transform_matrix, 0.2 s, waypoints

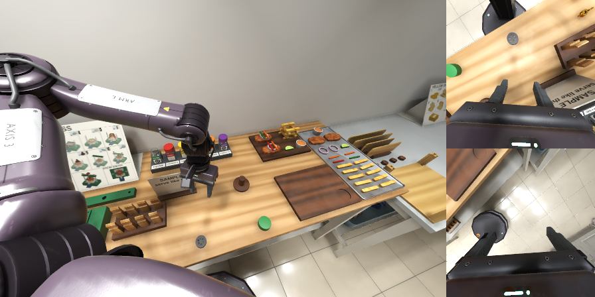R 362 -507 269, 0 0 -100, 0 -100 0, 110. L 358 195 142, -13 0 -99, -5 100 0, 54. Base. Head 20 44. Camera 131 27 619, 67 25 -70, 34 -94 0
right matrix: 1.000 0.000 -0.003 0.362 0.000 -1.000 0.002 -0.507 -0.003 -0.002 -1.000 0.269; gripper: 0.110
left matrix: -0.990 -0.051 -0.129 0.358 -0.050 0.999 -0.004 0.195 0.129 0.003 -0.992 0.142; gripper: 0.054
base: 0.000 0.000 0.000
head: 0.352 0.775

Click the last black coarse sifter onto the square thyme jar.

right matrix: 1.000 0.000 -0.003 0.362 0.000 -1.000 0.003 -0.507 -0.003 -0.003 -1.000 0.269
left matrix: -0.924 -0.353 -0.146 0.301 -0.349 0.935 -0.054 0.176 0.155 0.001 -0.988 0.113
